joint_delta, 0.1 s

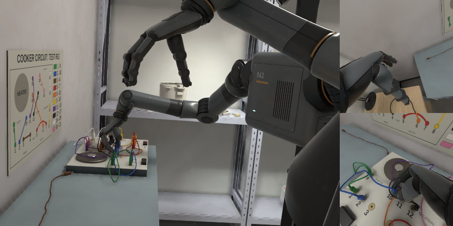R joints -2 51 19 83 76 -79 -6, 458 -538 56, -19 44 -88, 97 -3 -23, 0, tips 7 38 122, 24 51 122, 6 45 63, -14 43 56. L joints 63 71 -31 124 71 -97 60, 546 185 416, 0 0 -100, -100 0 0, 96, tips 17 13 122, 29 -106 123, 6 -107 125, -18 -107 121. Torso joints 733. Base. Camera 769 810 468, -37 -91 -17, -93 36 8

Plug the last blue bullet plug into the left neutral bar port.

R498500501498501498498501t513526490i498479489m500499501r500499500 L503498498499500498501500 B500500500
